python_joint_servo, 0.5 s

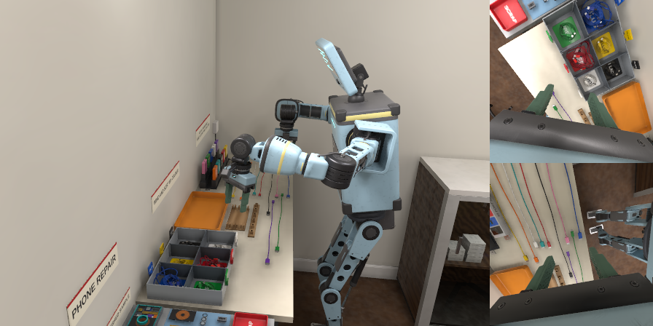R joints 94 37 -77 130 -88 100 3, 314 -123 225, 0 1 -100, -100 2 0, 66. L joints 104 70 -84 81 -93 95 -120, 476 534 259, 10 3 -99, 76 -65 5, 66. Torso joints 507. Base. Camera 336 1747 872, 9 -93 -35, -99 -10 3
right.servo_j([1.645, 0.643, -1.348, 2.262, -1.533, 1.740, 0.059])
right.gripper.move(0.066)
left.servo_j([1.822, 1.228, -1.471, 1.416, -1.620, 1.655, -2.098])
left.gripper.move(0.066)
torso.move(0.507)
base.move(0.000, 0.000, 0.000)

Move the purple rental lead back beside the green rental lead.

finish()
